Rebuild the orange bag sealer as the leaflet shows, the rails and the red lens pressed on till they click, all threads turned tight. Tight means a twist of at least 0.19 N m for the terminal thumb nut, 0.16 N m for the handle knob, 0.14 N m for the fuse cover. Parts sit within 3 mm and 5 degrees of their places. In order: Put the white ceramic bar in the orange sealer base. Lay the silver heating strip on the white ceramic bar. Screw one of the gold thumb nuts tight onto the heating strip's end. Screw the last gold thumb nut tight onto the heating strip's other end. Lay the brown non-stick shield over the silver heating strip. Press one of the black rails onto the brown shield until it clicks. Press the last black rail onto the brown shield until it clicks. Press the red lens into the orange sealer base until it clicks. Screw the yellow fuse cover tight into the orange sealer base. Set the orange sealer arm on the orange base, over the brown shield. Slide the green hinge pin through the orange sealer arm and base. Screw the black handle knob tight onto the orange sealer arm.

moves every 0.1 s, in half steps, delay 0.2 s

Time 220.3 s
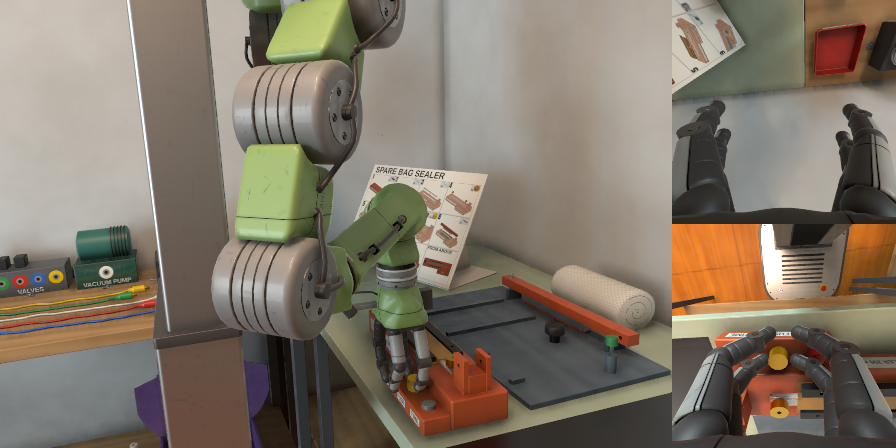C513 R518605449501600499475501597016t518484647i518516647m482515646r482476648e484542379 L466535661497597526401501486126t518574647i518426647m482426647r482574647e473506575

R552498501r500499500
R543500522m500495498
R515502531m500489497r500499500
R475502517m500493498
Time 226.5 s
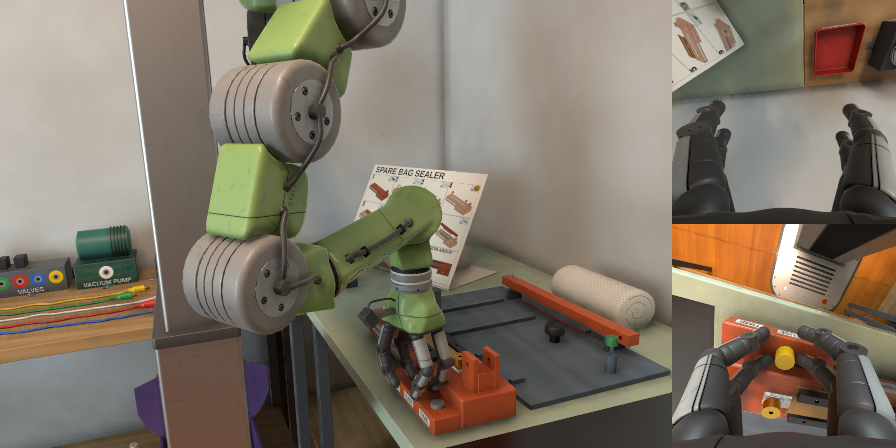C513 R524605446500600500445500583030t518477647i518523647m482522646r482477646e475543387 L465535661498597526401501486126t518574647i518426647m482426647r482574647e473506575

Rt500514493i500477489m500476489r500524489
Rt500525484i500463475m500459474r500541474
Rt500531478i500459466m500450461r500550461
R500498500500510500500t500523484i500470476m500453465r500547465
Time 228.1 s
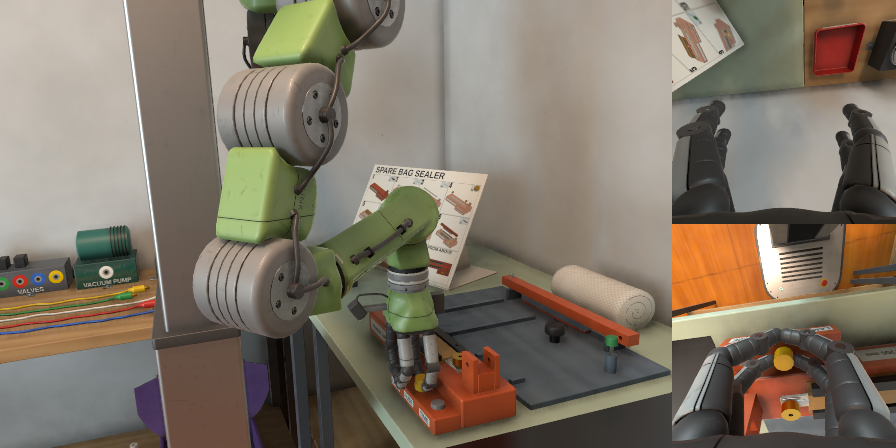C513 R523605448500600500483500599000t518493640i518502638m482516645r482483646e478544386 L465535661498597526401501486126t518574647i518426647m482426647r482574647e473506575

Rt500506496i500491495m500471485r500530485
Rt500499500i500499500m500479491r500522491
Rt500493502i500509504m500489496r500512496
Rt500488505i500517507m500498500r500503500
Rt500491504i500514506r500503499
Rt500507497i500492496m500481492r500520491
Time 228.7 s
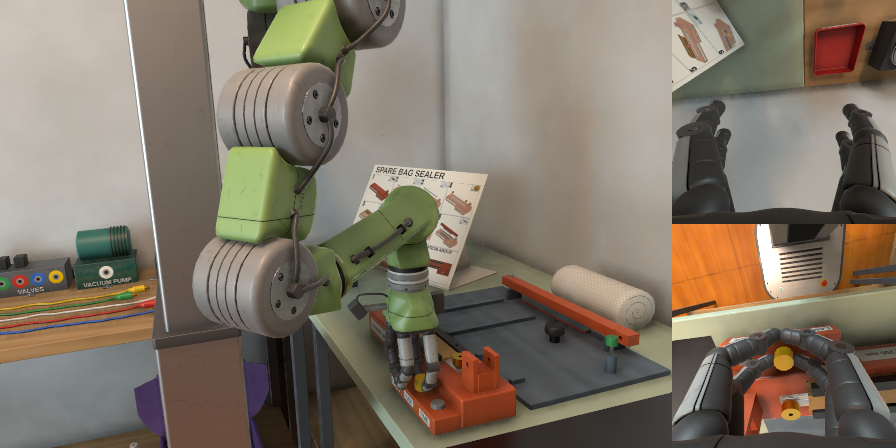C513 R523605448500600500483500599000t518489642i518504640m482517646r482482646e477543386 L465535661498597526401501486126t518574647i518426647m482426647r482574647e473506575

Rt500526487i500466479m500461477r500540477
Rt500534478i500456465m500450461r500551461
Rt500523485i500470476m500451463r500549463
Rt500516489i500478484m500457471r500543471
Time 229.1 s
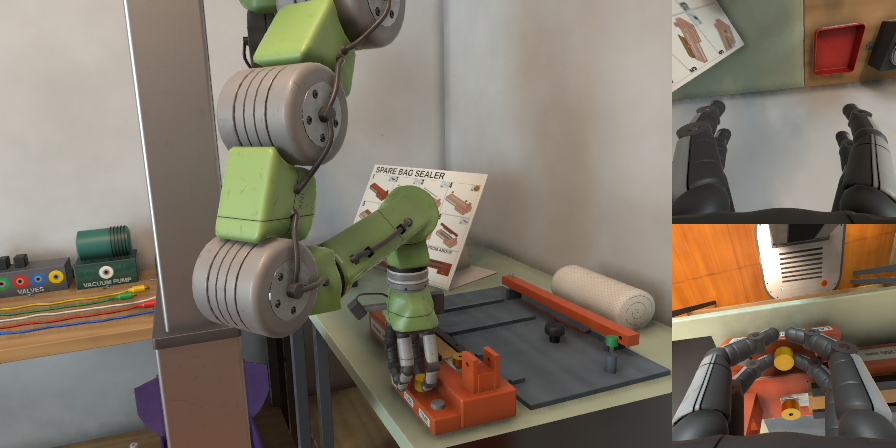C513 R523605448500600500483500599000t518492641i518503639m482517646r482482646e477543386 L465535661498597526401501486126t518574647i518426647m482426647r482574647e473506575

Rt500510493i500486491m500464479r500536479
Rt500504497i500494497m500472486r500528486
Rt500498501i500502502m500481492r500520492
Rt500491503i500511505m500491496r500510496
Rt500487505i500517507m500498500r500503500
Rt500501499i500499499m500481492r500519492
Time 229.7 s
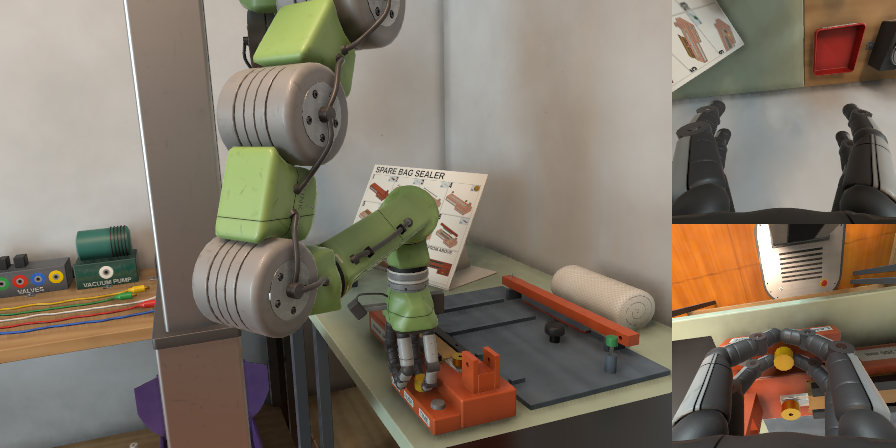C513 R523605448500600500483500599000t518490641i518504639m482517646r482482646e477543386 L465535661498597526401501486126t518574647i518426647m482426647r482574647e473506575

Rt500522488i500472482m500462477r500539477
Rt500534478i500458466m500450461r500551461
Rt500523485i500470476m500451462r500550462
Rt500517489i500477484m500456469r500545469
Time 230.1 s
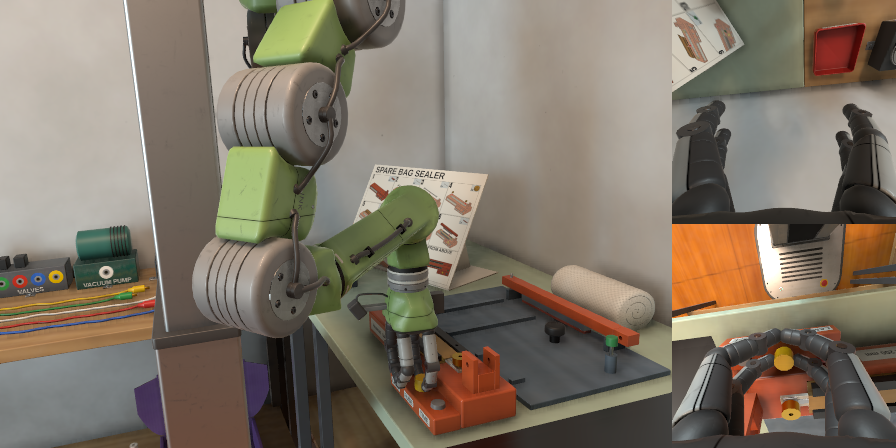C513 R523605448500600500483500599000t518492639i518502638m482517645r482483645e477543386 L465535661498597526401501486126t518574647i518426647m482426647r482574647e473506575

R500500500500504500500t500511493i500484490m500462477r500538477
R500500500500516500500t500505497i500492496m500470484r500531484
R499500502500528500500t500498501i500500501m500478491r500522491
R499500504500532500500t500492503i500509505m500487496r500513496
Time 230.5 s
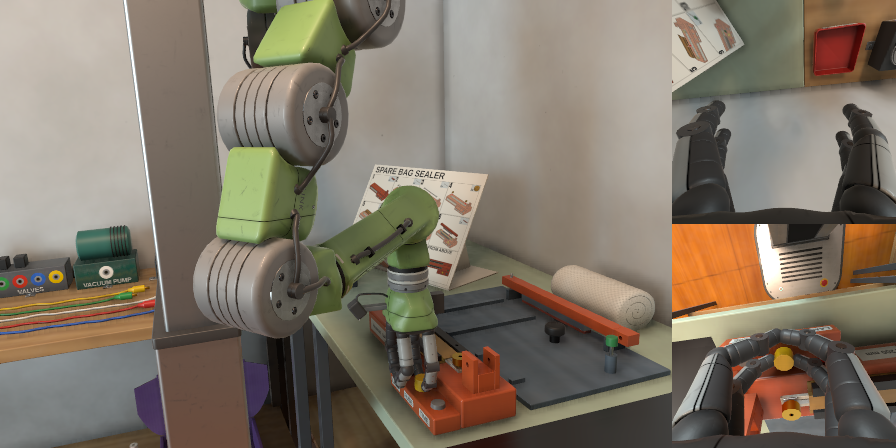C513 R523605448500600500486500599000t518492639i518502638m482516645r482483645e478544386 L465535661498597526401501486126t518574647i518426647m482426647r482574647e473506575

R501500503500528500500t500487505i500518507m500497499r500503499
Rt500491503i500513505m500495498r500505498
Rt500513495i500485492m500473487r500528487
R499500497500502500500t500531483i500461473m500456470r500545470
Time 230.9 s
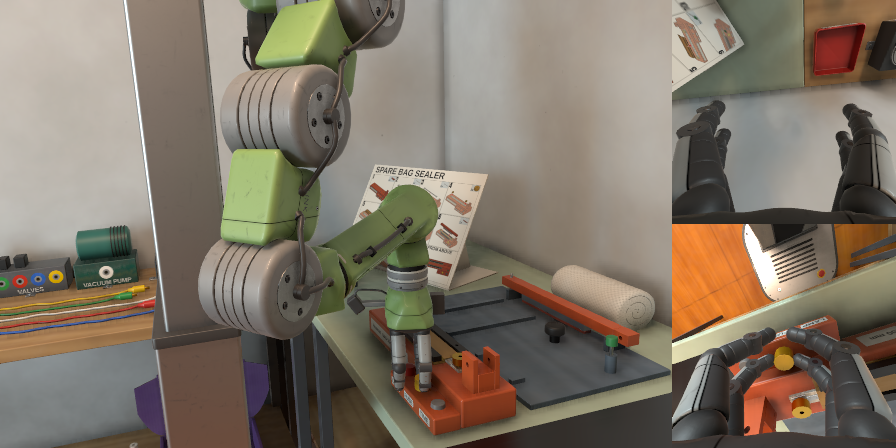C513 R523605449500600500506500600017t518481644i518514644m482518646r482481646e479544386 L465535661498597526401501486126t518574647i518426647m482426647r482574647e473506575

Rt500532480i500459468m500450462r500550462
R500500500t500521486i500472478m500451463r500548463
Rt500515491i500479487m500457472r500542472
Rt500509495i500487493m500465480r500536480
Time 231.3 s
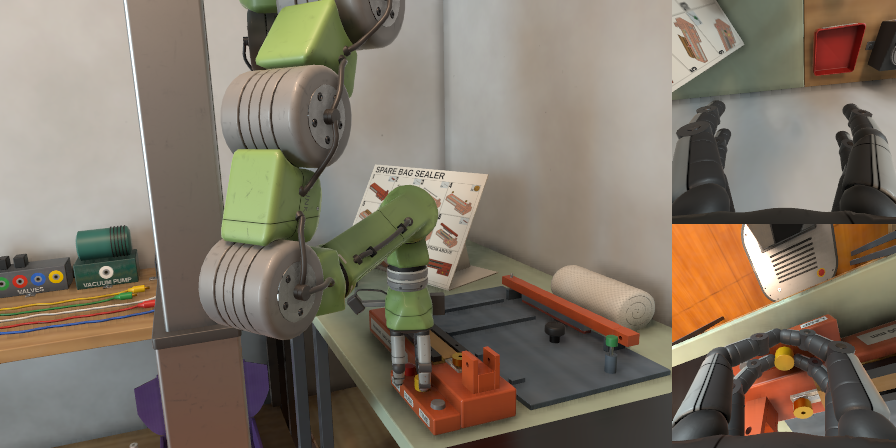C513 R523605449500600499507501600000t518493639i518502637m482517645r482483645e479544386 L465535661498597526401501486126t518574647i518426647m482426647r482574647e473506575

Rt500503498i500495497m500472486r500528486
Rt500497501i500503502m500481492r500519492
Rt500491504i500512506m500491497r500510497
Rt500487505i500518508m500498500r500503500
Rt500497501i500505502m500489496r500513495
Rt500518491i500476486m500468483r500534482
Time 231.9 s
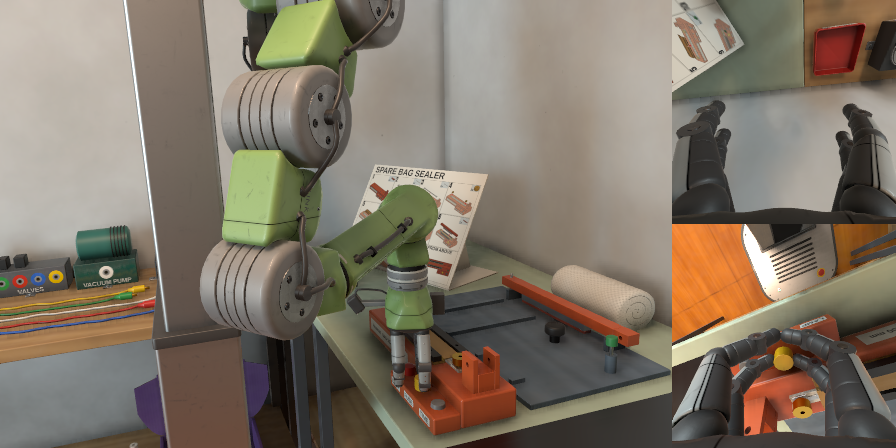C513 R523605449500600499507501600003t518488641i518506640m482517645r482482646e479544386 L465535661498597526401501486126t518574647i518426647m482426647r482574647e473506575

Rt500533480i500457467m500452465r500549464
Rt500527482i500464471m500451462r500550461
Rt500518489i500476483m500456469r500545469
Rt500511494i500484491m500463478r500539478
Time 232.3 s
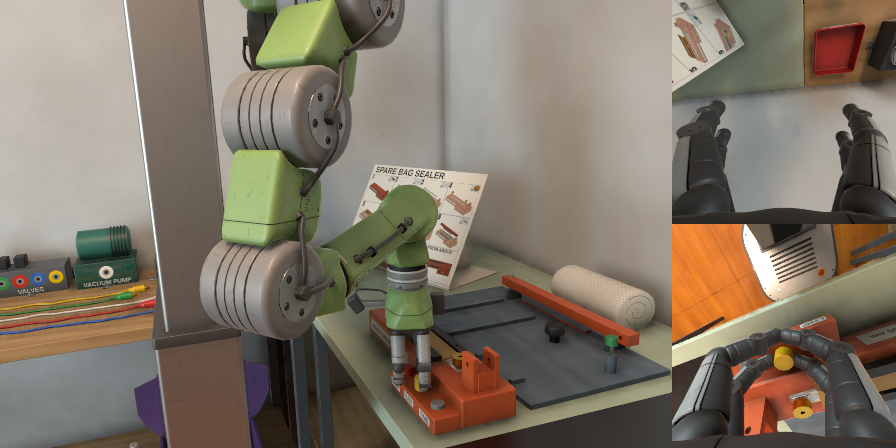C513 R523605449500600499507501600000t518493639i518502637m482516645r482483645e479544386 L465535661498597526401501486126t518574647i518426647m482426647r482574647e473506575

Rt500505497i500492496m500470484r500531484
Rt500499501i500500501m500479491r500523491
Rt500493503i500509505m500488496r500513496
Rt500487505i500518507m500498500r500503499
Rt500493503i500510504m500493498r500508497
Rt500514494i500482490m500471485r500530485
Rt500531482i500460472m500455468r500547468
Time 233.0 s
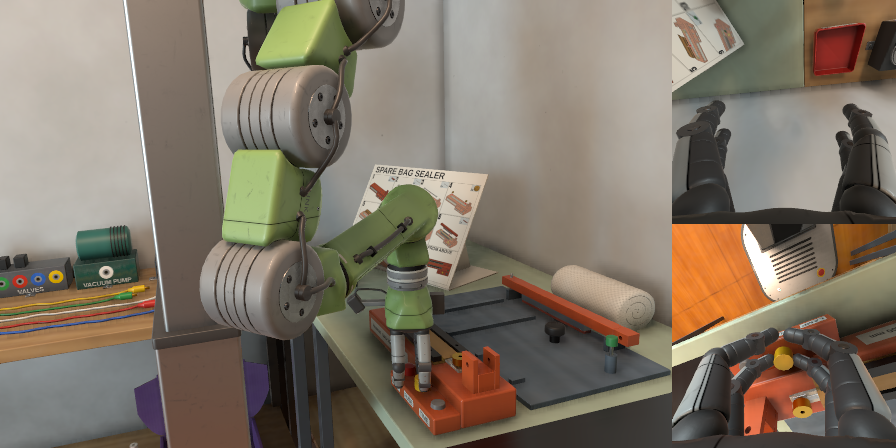C513 R523605449500600499507501600010t518485643i518511643m482517646r482481646e479544386 L465535661498597526401501486126t518574647i518426647m482426647r482574647e473506575

Rt500530480i500461469m500451462r500550462
Rt500522485i500471477m500452464r500549463
Rt500512493i500483489m500463478r500538477
Rt500493503i500507504m500487495r500514495
Rt500481506i500524509m500505501r500497501
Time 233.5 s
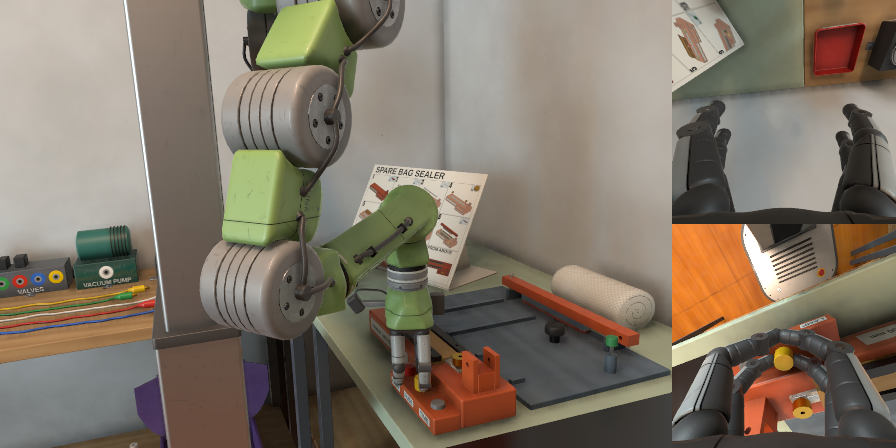C513 R523605449500600499507501600000t518493640i518502637m482516645r482483645e479544386 L465535661498597526401501486126t518574647i518426647m482426647r482574647e473506575

Rt500481506i500525509m500507502r500495501
Rt500489503i500518505m500507501r500495501
Ri500506502m500504501r500496501
Rt500501500r500499500
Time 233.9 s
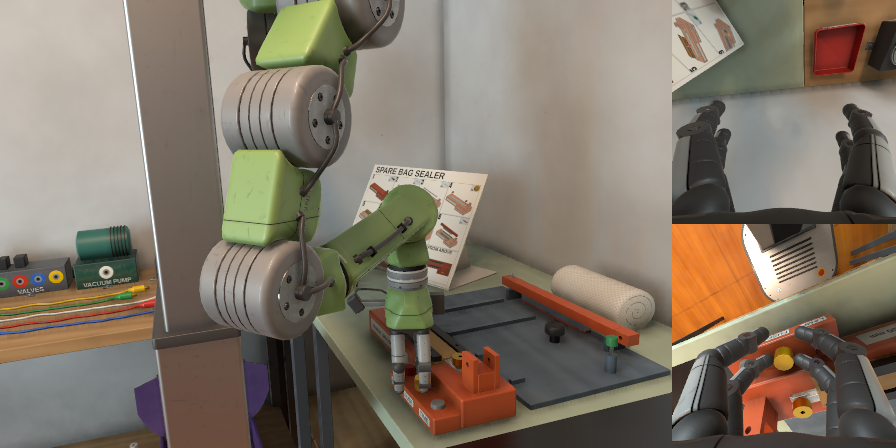C513 R523605449500600499507501600033t518474646i518523646m482521646r482479646e479544386 L465535661498597526401501486126t518574647i518426647m482426647r482574647e473506575

Rt500502500i500499500m500501500
Ri500498500
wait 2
R501488498t500501500i500499499
R501474496
R501474492t500501501i500499500
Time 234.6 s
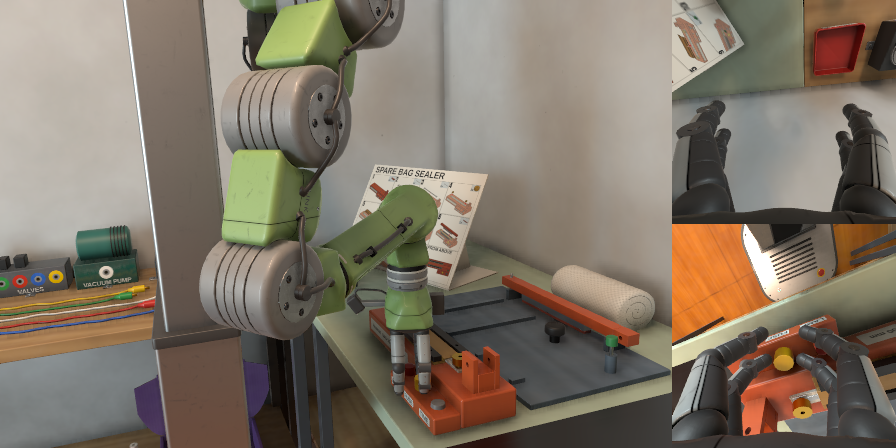C513 R523605449500600499507501600033t518476646i518524647m482523646r482477647e479544386 L465535661498597526401501486126t518574647i518426647m482426647r482574647e473506575

R502478488502492501500t500501501i500499500m500499500
R501488490500458500500
R499496496500422500500
R501500498500404500500
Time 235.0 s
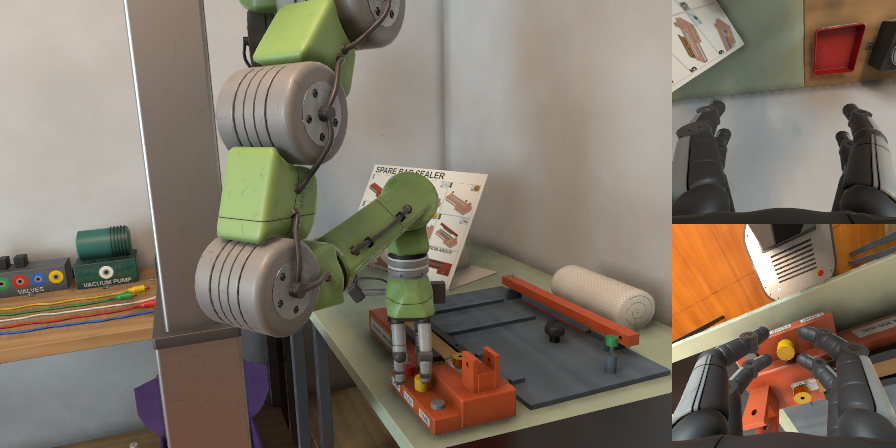C513 R523600448500600500505500600031t518477647i518523647m482523646r482477647e477543386 L465535661498597526401501486126t518574647i518426647m482426647r482574647e473506575

R501500498500400500500
R501500498500400500500
R501500498500400500500
R501500498500400500500
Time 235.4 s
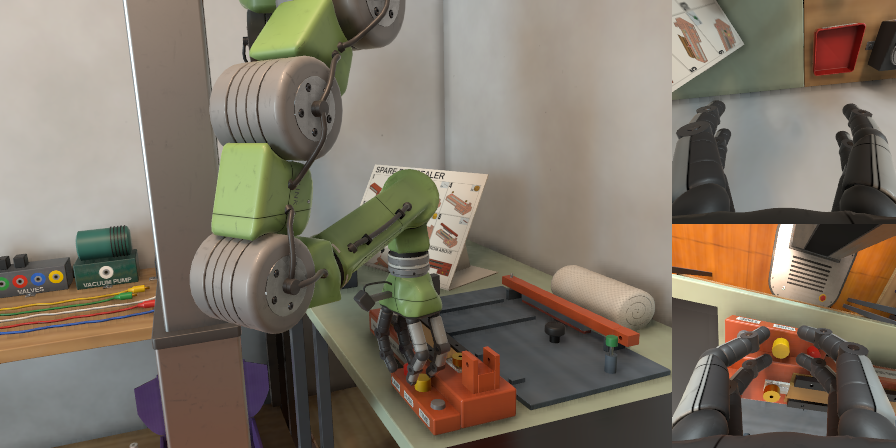C513 R523599448500600500442500581030t518477647i518523646m482522646r482477646e477542386 L465535661498597526401501486126t518574647i518426647m482426647r482574647e473506575

R501500498500400500500
R499500497500402500500
R501500498500402500500
R501500498500400500500
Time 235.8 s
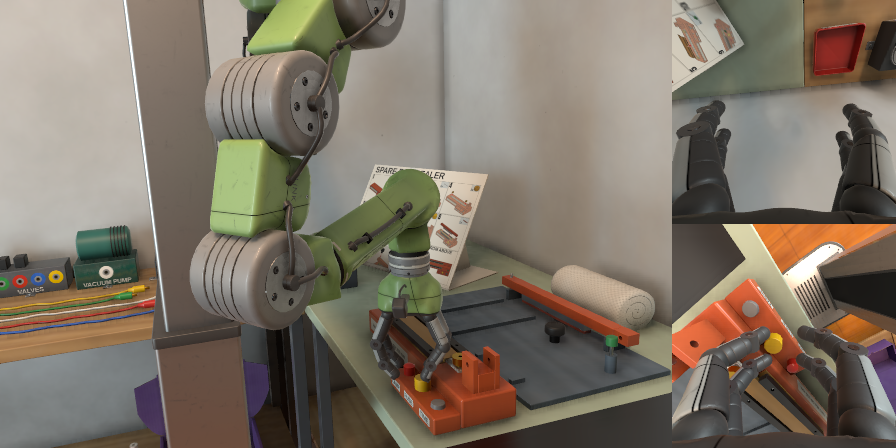C513 R523600448500600500402500518030t518477647i518523646m482522646r482477646e477542387 L465535661498597526401501486126t518574647i518426647m482426647r482574647e473506575

R501500498500400500500
R501500498502400501500
R499500497502402501500
R499500497501402498500e503502497
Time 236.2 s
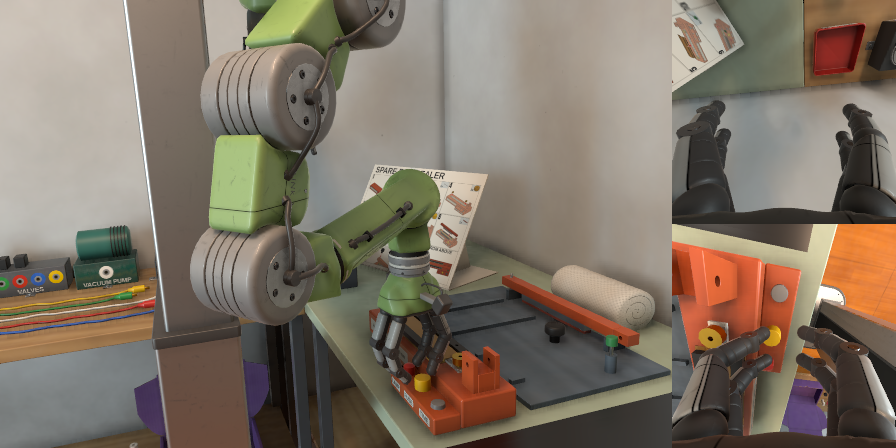C513 R524600448500600500416500446030t518477647i518523646m482522646r482477646e477540387 L465535661498597526401501486126t518574647i518426647m482426647r482574647e473506575

R501500498501400498500
R501500498500400500500
R501500498500400500500
R501500498500402500500
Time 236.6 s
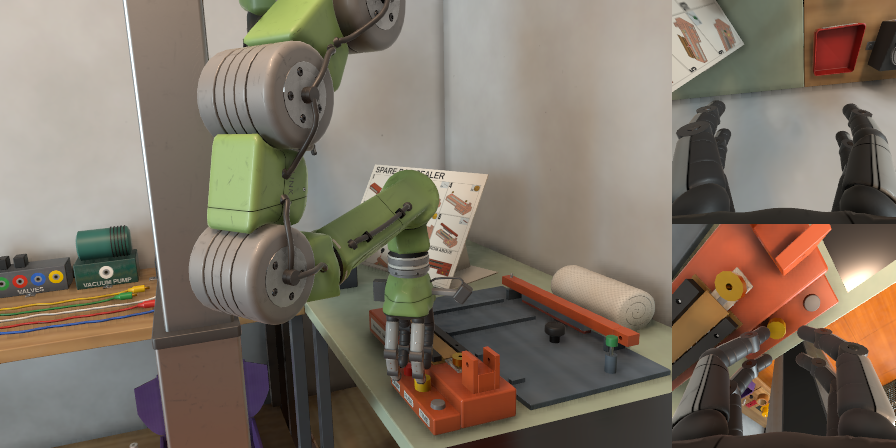C513 R523600448500600500476500403030t518477647i518523646m482522646r482477646e477540386 L465535661498597526401501486126t518574647i518426647m482426647r482574647e473507575

R501498498500408500500
R499500497500442500500
R501502498
R502512494
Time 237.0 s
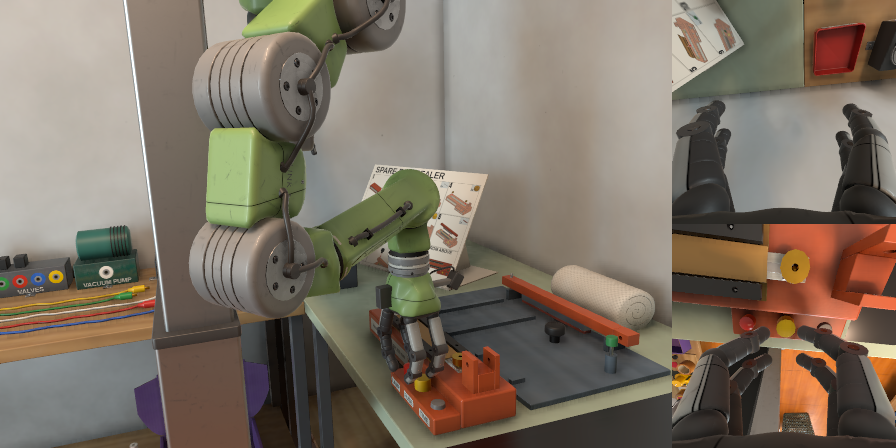C513 R523600448500600500541500409030t518477647i518523646m482522646r482477646e477538386 L465535661498597526401501486126t518574647i518426647m482426647r482574647e473507575

R502520488
R501522490
R501520496
R501514498
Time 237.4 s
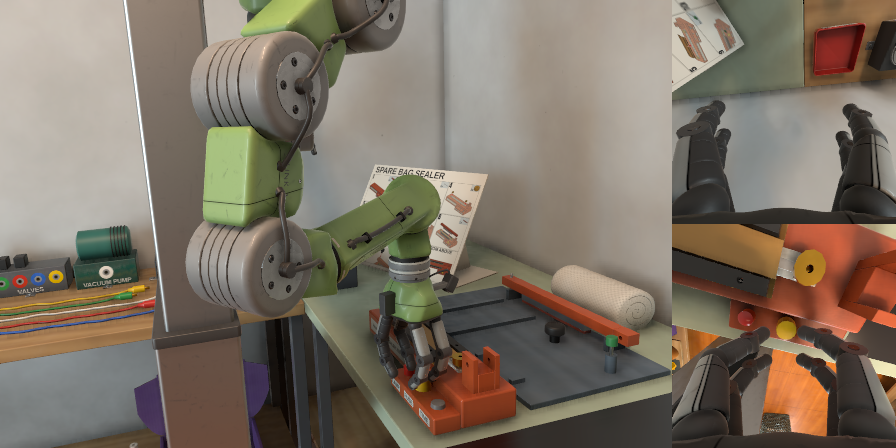C513 R524602447500600500555500417030t518477647i518523646m482522646r482477646e476538386 L465535661498597526401501486126t518574647i518426647m482426647r482574647e473507575

R501508498
Re497510501
hold
hold
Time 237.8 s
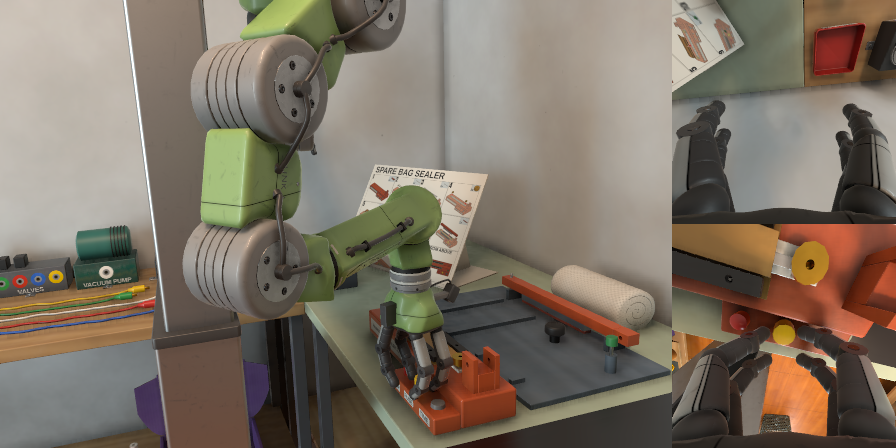C513 R524605446500600500555500416030t518477647i518523646m482522646r482477646e475539387 L465535661498597526401501486126t518574647i518426647m482426647r482574647e473507575

R501500498500498500500
hold
hold
hold
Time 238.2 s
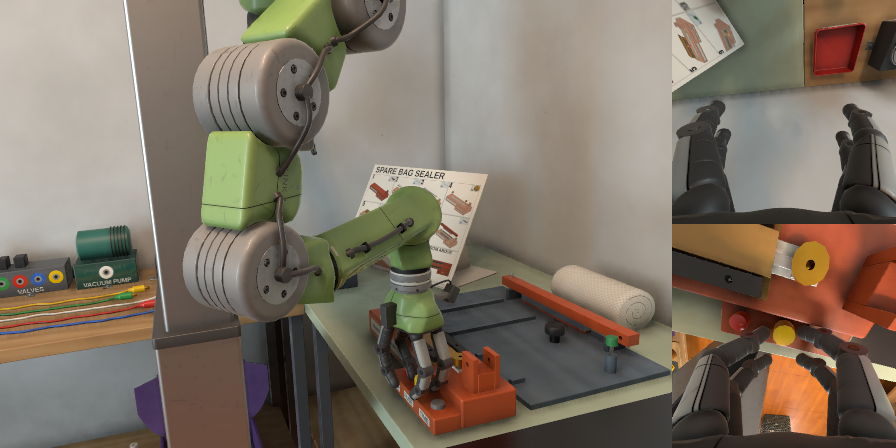C513 R524605446500600500555500417030t518477647i518523646m482522646r482477646e475539387 L465535661498597526401501486126t518574647i518426647m482426647r482574647e473507575

Rt500506500i500495500m500495500r500505500
Rt500512500i500489500m500489500r500511500
Rt500504499i500495499m500495499r500505499
R499500496t500515493i500479491m500480491r500520491
R499500496t500527484i500461476m500466478r500535478
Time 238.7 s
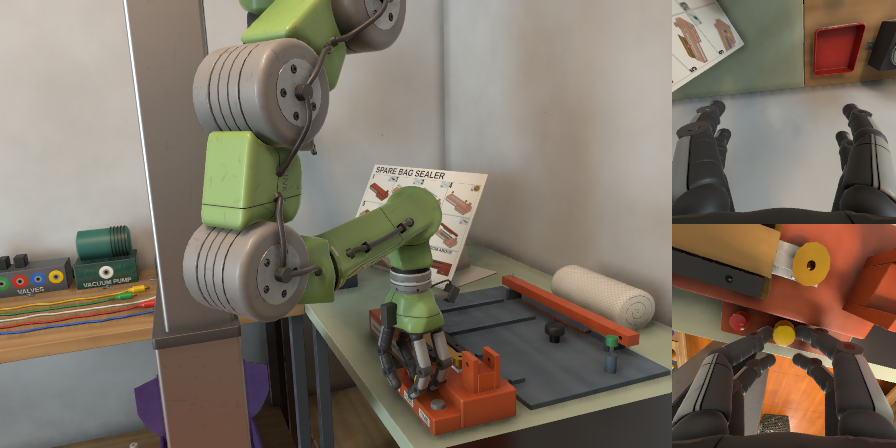C513 R524605446500600500556500417021t518482648i518519647m482516647r482484647e475539387 L465535661498597526401501486126t518574647i518426647m482426647r482574647e473507575

Rt500535477i500453466m500461470r500540470
Rt500534478i500454467m500468476r500532476
Rt500535478i500453467m500467476r500533476
Rt500535479
hold
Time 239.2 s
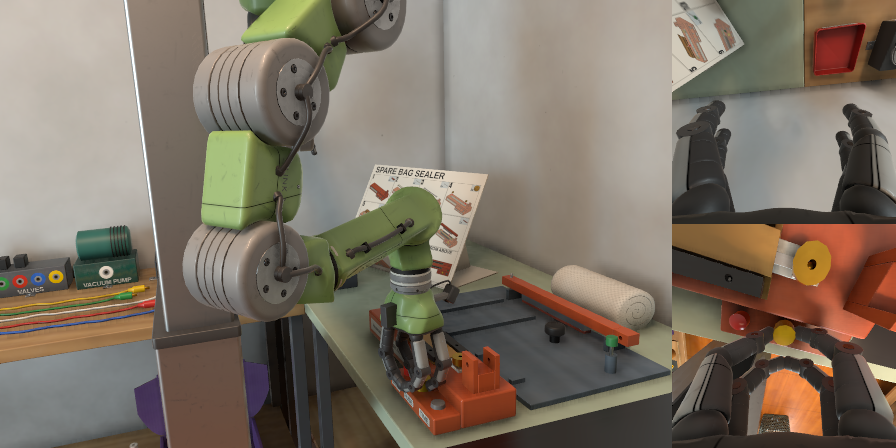C513 R524605446500600500556500417018t519484646i518517646m482504641r482495641e475539387 L465535661498597526401501486126t518574647i518426647m482426647r482574647e473507575

R501498498500508500500
R500498500500520500500
R498498499500528500500
R497498501500530500500
R497498501500530500500
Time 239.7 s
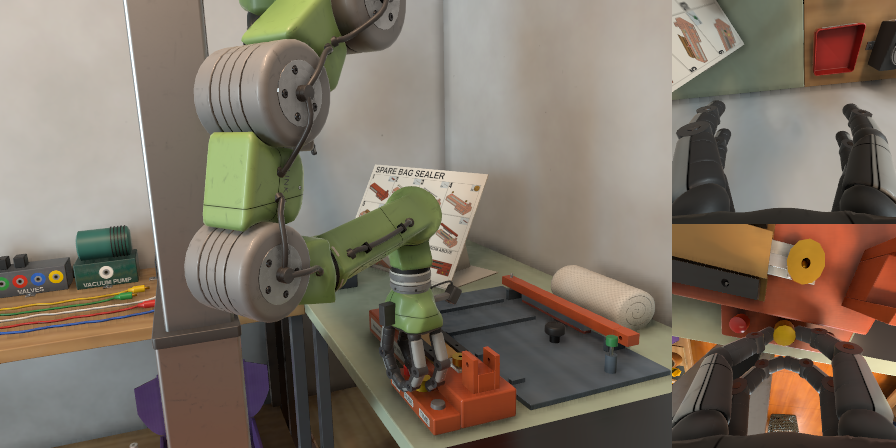C513 R524605447500600500548500412018t518484646i518517646m482504641r482495641e476540387 L465535661498597526401501486126t518574647i518426647m482426647r482574647e473507575

R497498501503532499500
R497498501503532499500
R499498502500532500500
R500498500500526500500
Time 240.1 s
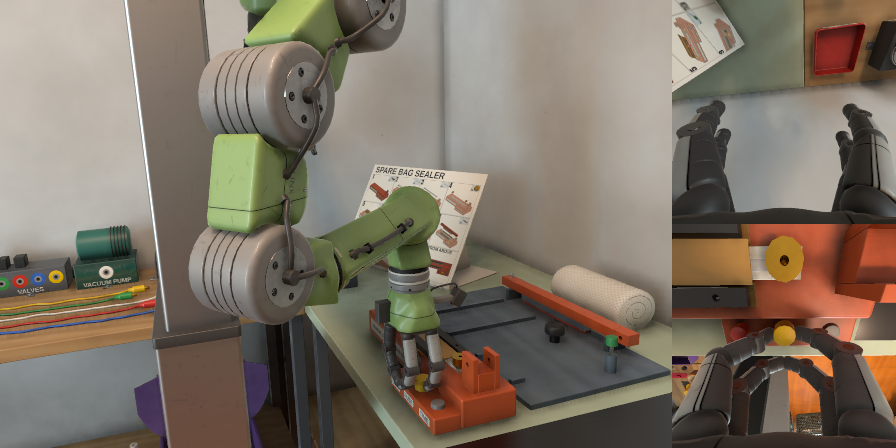C513 R523606448500600500530500405018t517484646i518518646m482504641r482495641e477540386 L465535661498597526401501486126t518574647i518426647m482426647r482574647e473507575

R499498497
hold
hold
hold
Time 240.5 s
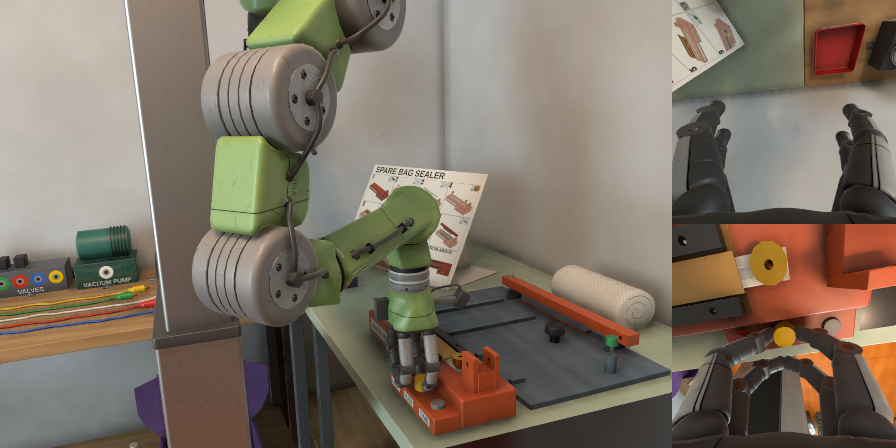C513 R524605448500600500515500401017t517484646i518518646m482504641r482495641e477541386 L465535661498597526401501486126t518574647i518426647m482426647r482574647e473507575

hold
R497498497500512500500
R496498499500522500500
R496498499500524500500i499452466
R496498499499522502500
R498498499500516500500
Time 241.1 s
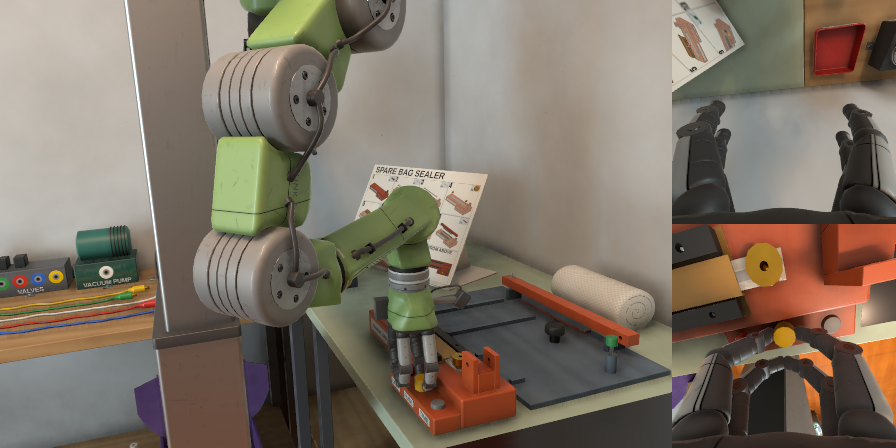C513 R524605449500600500508500400017t517484646i518518646m482504641r482495641e478541386 L465535661498597526401501486126t518574647i518426647m482426647r482574647e473507575

hold
hold
Ri499452466
Ri499452466
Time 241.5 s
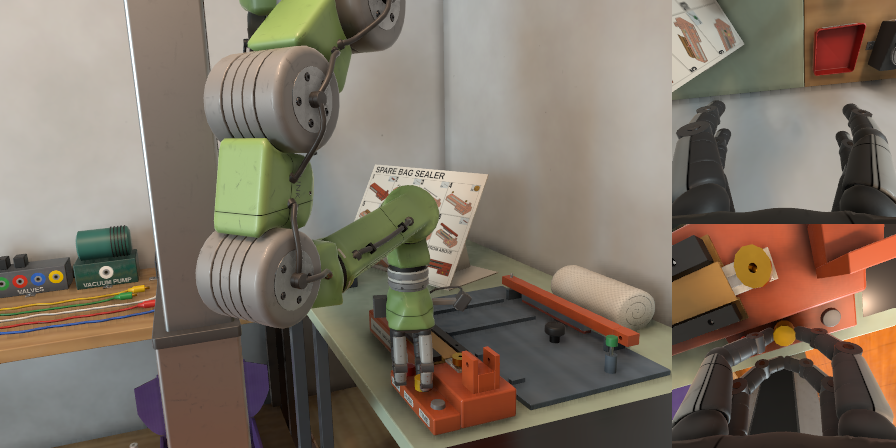C513 R523605449500600500498500400017t517484646i518517646m482504641r482495641e478541386 L465535661498597526401501486126t518574647i518426647m482426647r482574647e473507575

Ri498452466
Ri498452466
Ri498452466
Rt502527486i498461477m500474483r500526483
Rt501510497i499485495m500490496r500510496
Rt500499500i500500501m500500501r500500501
Ri500501500m500501500r500499500
R499500497t500499499i500501499m500501499r500499499
Rt500499499i500502499m500501499r500499499
Rt500496500i500504500m500506501r500494501
Rt501495500i500505500m500511503r500489503
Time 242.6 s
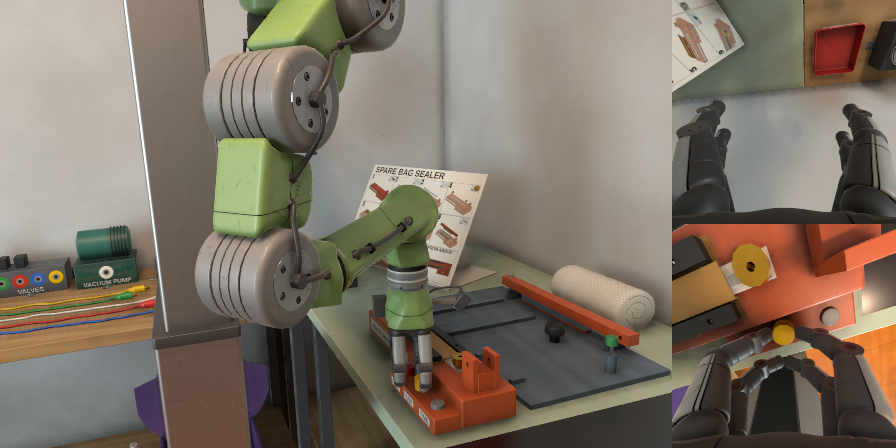C513 R523605449500600500497500400023t517481646i518520646m482507642r482493642e478541386 L465535661498597526401501486126t518574647i518426647m482426647r482574647e473507575

Rt501497501i500502501m500512504r500488504
Rm500510503r500491503
R501498498m500506502r500494502
R501484498m500504501
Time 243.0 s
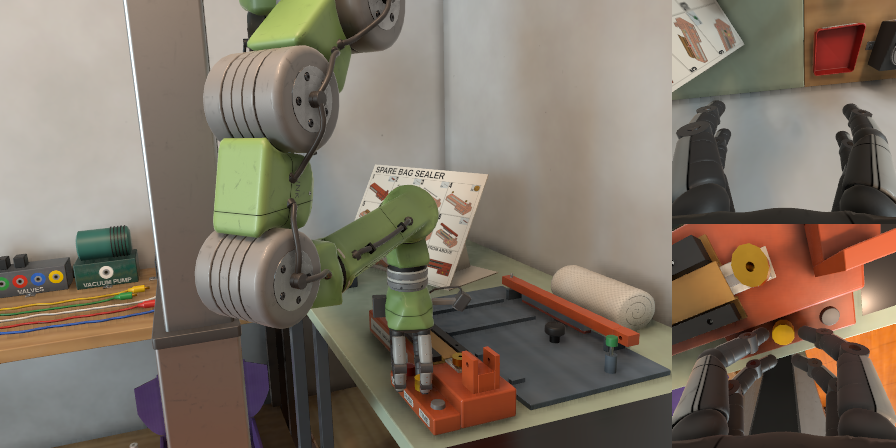C513 R523605449500600500497500400032t518476646i518524646m482518645r482482645e478541386 L465535661498597526401501486126t518574647i518426647m482426647r482574647e473507575

R504468501500502500500t501500500
R511460510503506499500r500499500
R524458521503512497500r500499500
R544460537506522496500
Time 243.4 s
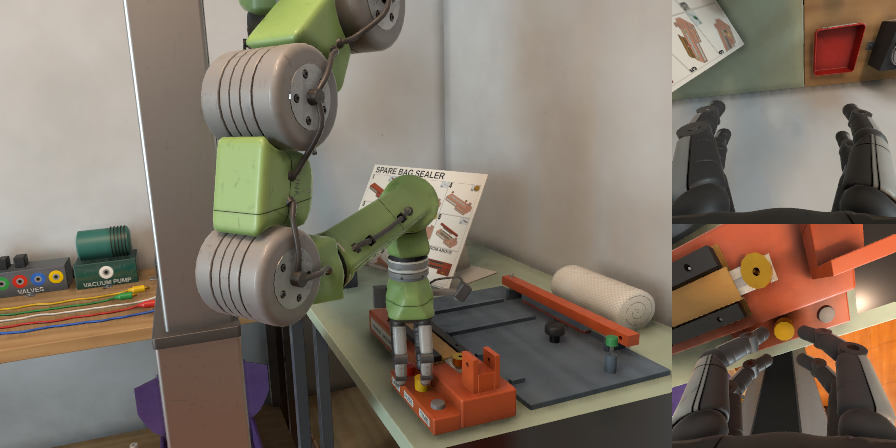C513 R524600450500600500495500400031t518476647i518523647m482523646r482478646e478541386 L465535661498597526401501486126t518574647i518426647m482426647r482574647e473507575

R562462552506530496500
R572470559506534496500
R578480563508534496500
R579488564508534496500
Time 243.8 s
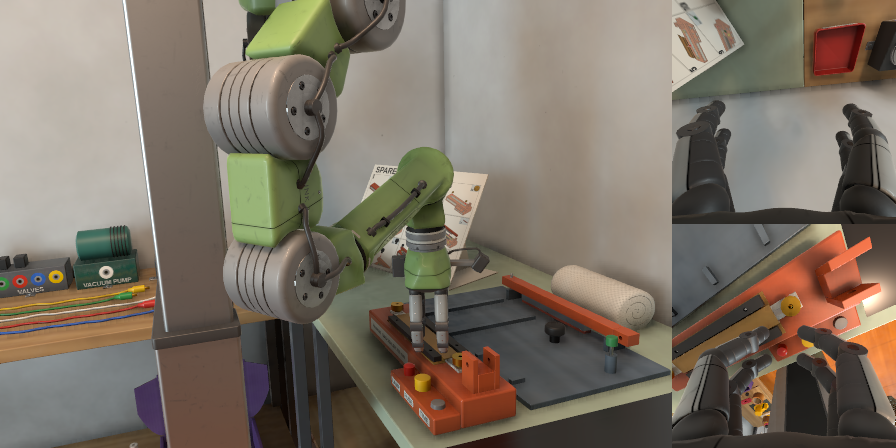C513 R535592459504600504477505403031t519476647i518523647m482523646r482477647e483544396 L465535661498597526401501486126t518574647i518426647m482426647r482574647e473507575

R580494562507534498500
R580496562505532498500
R580500562504532499500
R581502560504534501500
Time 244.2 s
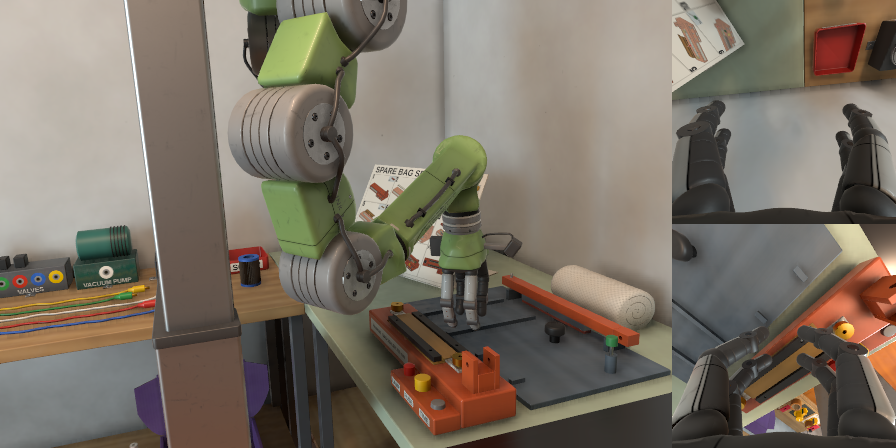C513 R552590474507600507453510412031t519476647i518523647m482523646r482477647e496549413 L465535661498597526401501486126t518574647i518426647m482426647r482574647e473507575

R581502560504534501500
R580504562501532503500
R580504562501532503500
R580504562501532504500
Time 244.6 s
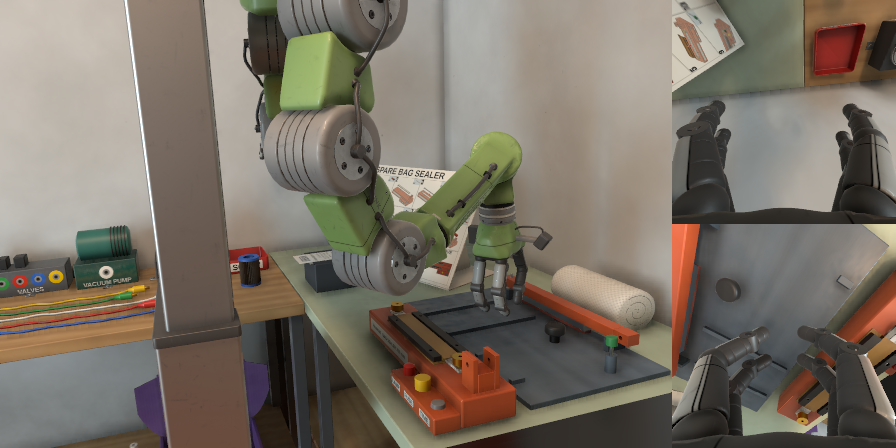C513 R571590488507600507432510427031t519476647i518523647m482523646r482477647e512550429 L465535661498597526401501486126t518574647i518426647m482426647r482574647e473507575

R578506561499532504500
R578506561499532504500
R578506561498532506500
R577506559496532505500
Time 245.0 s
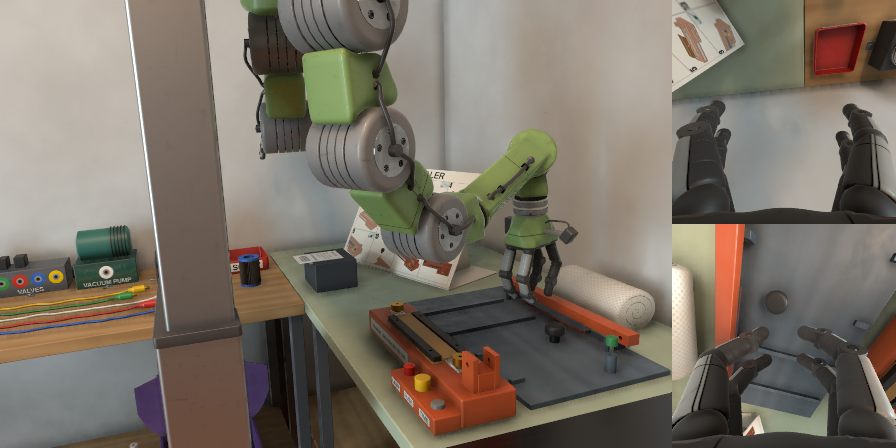C513 R589592502504600504416506446031t519476647i518523647m482523646r482477647e529545445 L465535661498597526401501486126t518574647i518426647m482426647r482574647e473507575

R568508554497530503500
R543514534499520502500
R518520515500508500500
R503518503
